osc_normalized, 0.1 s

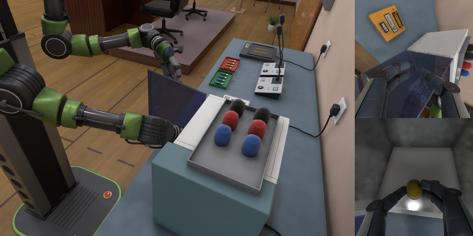R 675 69 875, 68 7 -73, 10 -99 0, 25, tips 0 -20 146, 12 22 147, -12 23 147. L 486 274 1035, 63 -35 -70, 55 -44 71, 16, tips 0 17 145, 12 -16 147, -12 -16 147. Camera 769 -449 1481, -27 73 -63, 92 39 6

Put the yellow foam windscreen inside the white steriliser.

[0.011, 0.001, -0.029, 0.000, 0.000, 0.000, 0.84, 0.000, 0.000, 0.000, 0.000, 0.000, 0.000, 0.000, 0.000, 0.000, 0.000, 0.000, 0.000, 0.000, 0.000, 0.000, 0.75, 0.000, 0.000, 0.000, 0.000, 0.000, 0.000, 0.000, 0.000, 0.000]
